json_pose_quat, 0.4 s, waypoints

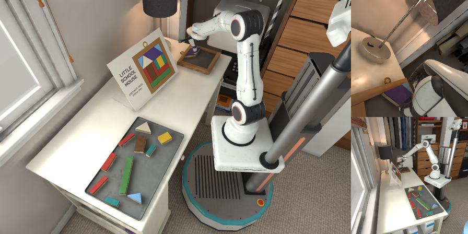R 282 -655 858, -15 -24 -96, 22 -95 20, 51, tips 21 17 177, 21 116 178, 9 62 105, -14 57 94, -31 56 84. Base. Camera 388 651 1760, 0 -61 -79, -100 -3 3
{"arm": {"position": [0.282, -0.655, 0.858], "rotation": [0.112, 0.984, 0.103, -0.089], "gripper": 0.051, "thumb": [0.021, 0.017, 0.177], "index": [0.021, 0.116, 0.178], "middle": [0.009, 0.062, 0.105], "ring": [-0.014, 0.057, 0.094], "little": [-0.031, 0.056, 0.084]}, "base": [0.000, 0.000, 0.000]}

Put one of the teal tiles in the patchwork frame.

{"arm": {"position": [0.312, -0.567, 0.863], "rotation": [0.104, 0.981, 0.147, -0.075], "gripper": 0.044, "thumb": [0.021, 0.022, 0.176], "index": [0.021, 0.111, 0.178], "middle": [0.009, 0.062, 0.104], "ring": [-0.014, 0.057, 0.093], "little": [-0.030, 0.056, 0.084]}}
